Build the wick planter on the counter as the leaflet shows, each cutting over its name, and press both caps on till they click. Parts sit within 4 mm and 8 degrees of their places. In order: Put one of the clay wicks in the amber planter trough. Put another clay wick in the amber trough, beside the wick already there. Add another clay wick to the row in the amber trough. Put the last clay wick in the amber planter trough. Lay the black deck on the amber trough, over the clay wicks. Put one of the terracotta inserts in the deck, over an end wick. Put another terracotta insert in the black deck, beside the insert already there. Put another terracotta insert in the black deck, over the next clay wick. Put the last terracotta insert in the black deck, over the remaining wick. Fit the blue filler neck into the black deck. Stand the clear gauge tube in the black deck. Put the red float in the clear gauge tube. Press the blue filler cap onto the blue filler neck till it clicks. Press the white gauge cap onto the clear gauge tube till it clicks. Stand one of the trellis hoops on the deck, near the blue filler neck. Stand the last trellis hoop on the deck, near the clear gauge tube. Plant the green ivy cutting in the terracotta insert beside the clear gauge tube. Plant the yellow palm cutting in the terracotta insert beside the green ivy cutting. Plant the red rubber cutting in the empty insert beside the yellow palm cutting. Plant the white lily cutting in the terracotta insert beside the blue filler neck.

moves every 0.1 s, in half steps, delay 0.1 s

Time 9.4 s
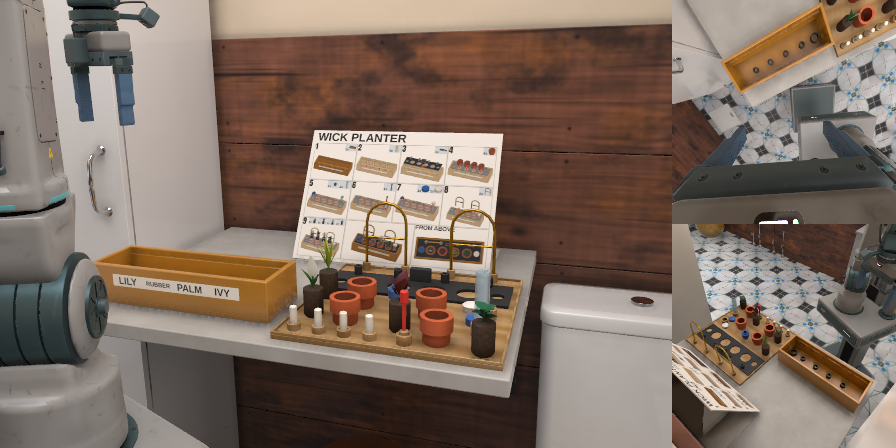C515 R413521490499600500575501433110e423465403

hold
R511506498
R531516495500498500500
R553526492
R568536488500498500460
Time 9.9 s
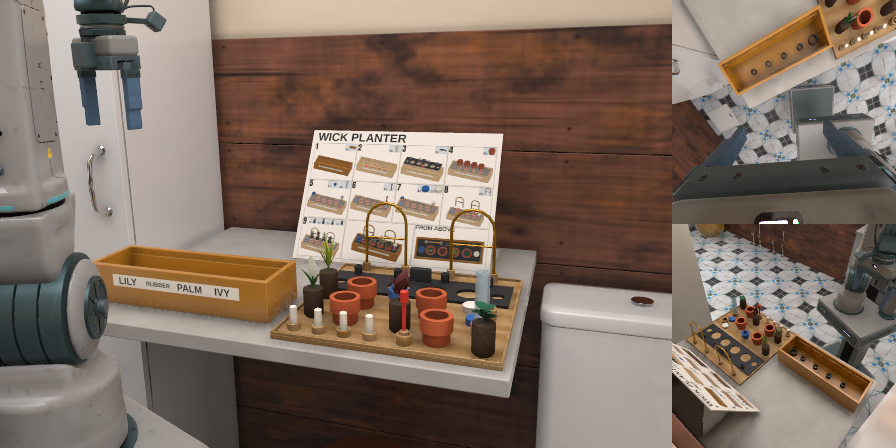C515 R419524489499600500575501434110e423465402

R582544486500496500460
R591550485500496500460
R593554484500496500460
R591556485500496500487
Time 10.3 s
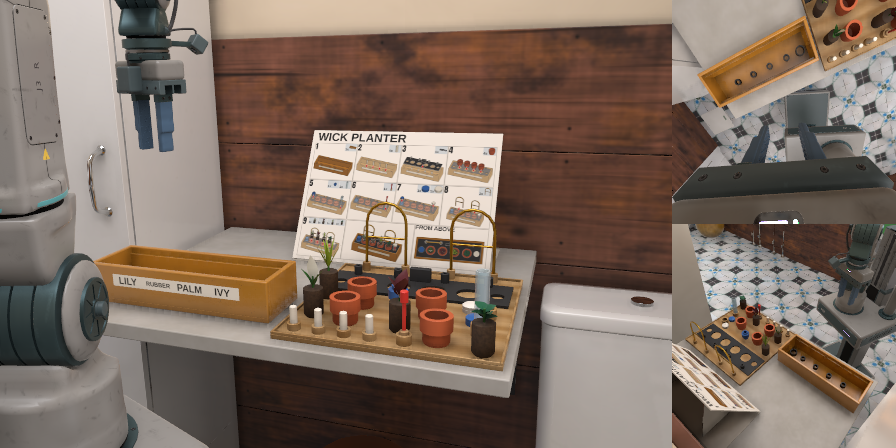C515 R437534487499600500577501436030e424465401

R591558485500496500500
R589560486500496497500
R588564485500496497500
R585566486501496498500
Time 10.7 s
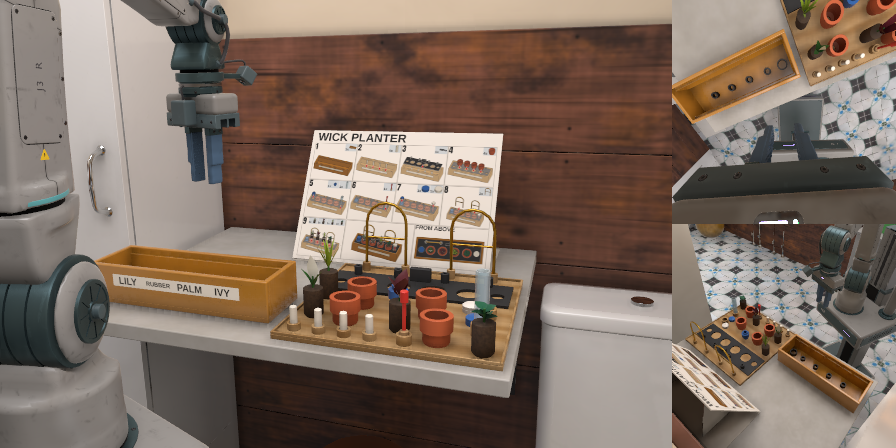C515 R453545484499600500578501438028e426465403

R582570486500496500500
R578574488
R573580489500496500500
R568582488501496498500
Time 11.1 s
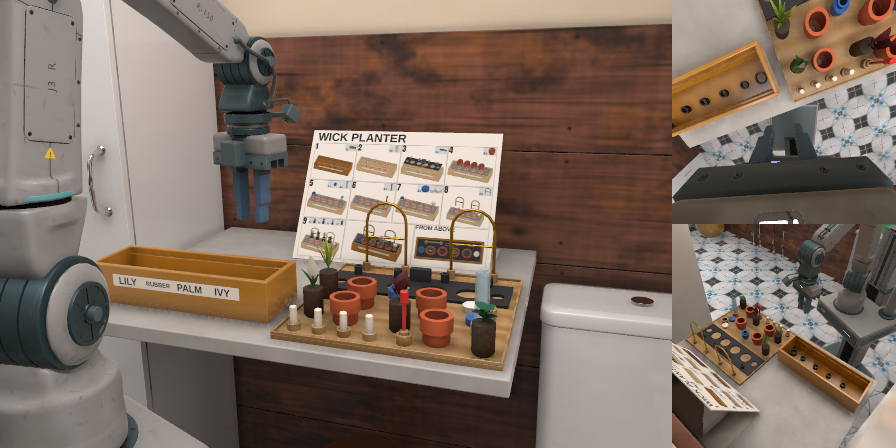C515 R472563482499600500580501440028e430467415

R557588490
R545594493500498497500
R528590496
R514578498
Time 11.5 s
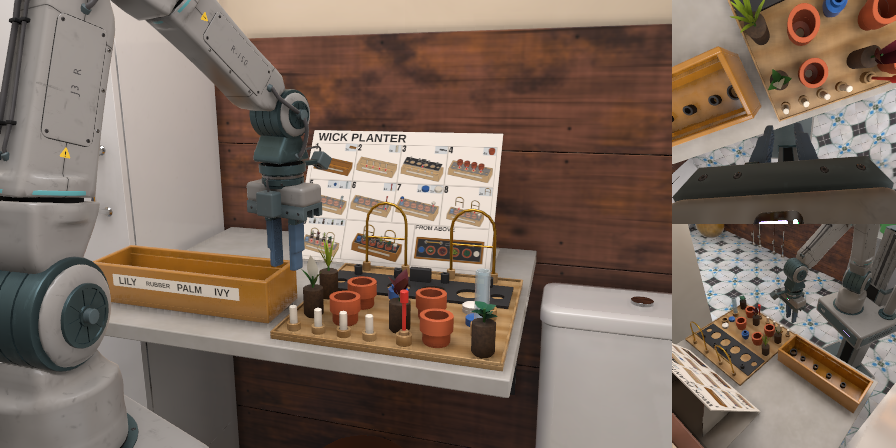C515 R482582480499600500581501442028e437470427

R504556498
R500534500
R500516500
R501508498
